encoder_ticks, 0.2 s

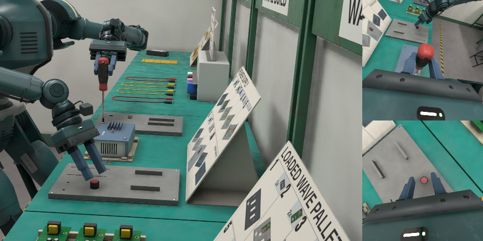R joints 88 72 -107 107 -128 51 60, 524 -379 55, 57 -8 -82, -14 -99 0, 42. L joints 74 48 -71 136 -108 45 17, 358 -13 224, 25 -82 -52, -96 -29 -1, 33. Torso joints 330. Base. Camera 1060 -1383 508, -30 92 -27, 94 32 5
3053,2864,833,3270,597,2624,2729,42,2885,2595,1241,3593,816,2566,2244,33,330,0,0,2048

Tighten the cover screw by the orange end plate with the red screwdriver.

3054,2863,833,3268,599,2624,2728,42,2886,2592,1233,3511,1048,2551,1960,0,329,0,0,2048
